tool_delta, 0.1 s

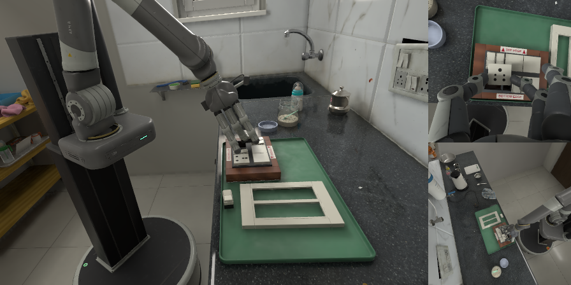R 61 350 729, 44 89 -7, -1 -8 -100, 44, tips 0 -35 175, 30 95 176, 0 33 177, -30 102 174. Base. Camera 444, -4 46 88, 100 9 0

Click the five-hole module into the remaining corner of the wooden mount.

R475487500499499503485t500518495i500500500m500475492r500506496 B500500500
